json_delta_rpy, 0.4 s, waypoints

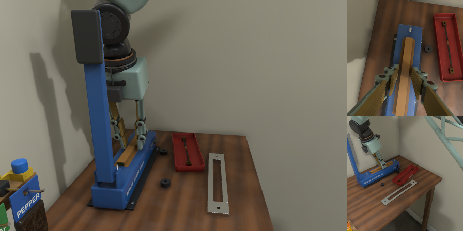R 906 -222 90, 0 -31 -95, -100 1 0, 36. Camera 692 451 400, 13 -94 -32, -99 -14 1

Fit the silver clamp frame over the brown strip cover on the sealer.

{"arm": {"position": {"x": -0.1, "y": -0.1, "z": 5.3}, "rotation": {"roll": 0.1, "pitch": 0.0, "yaw": 0.3}}}
